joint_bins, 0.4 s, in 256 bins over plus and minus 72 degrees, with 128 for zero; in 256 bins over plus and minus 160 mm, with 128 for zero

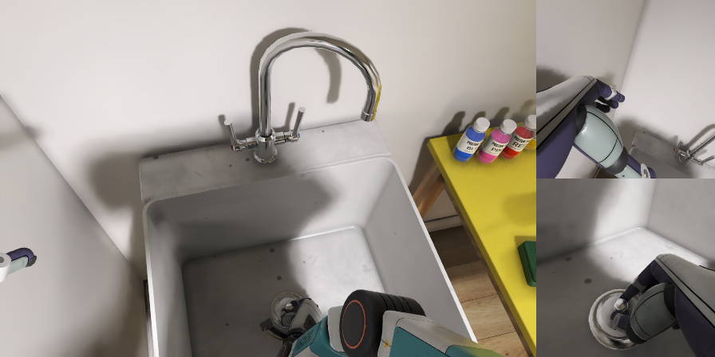R joints 36 23 -120 44 -157 60 25, 367 -371 22, 51 -14 -85, -27 -96 0, 0, tips 16 32 121, 16 62 122, 7 33 70, -8 29 64, -17 31 57. L joints 145 13 -142 97 14 7 -166, 559 -101 782, -7 -77 -63, -100 7 3, 93, tips 15 10 122, 21 -103 119, 4 -105 123, -13 -106 119, -28 -102 98. Torso joints 507. Camera 265 -99 1117, 27 -44 -86, -84 -54 0

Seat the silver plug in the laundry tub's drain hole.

129 129 128 130 128 129 128 8 127 112 134 125 145 133 128 128 128 128 128 128 128 128 128 128 128 128 128 128 128 128 255 128 128 128 128 128 128 128 128 128 128 128 128 128 128 128 128
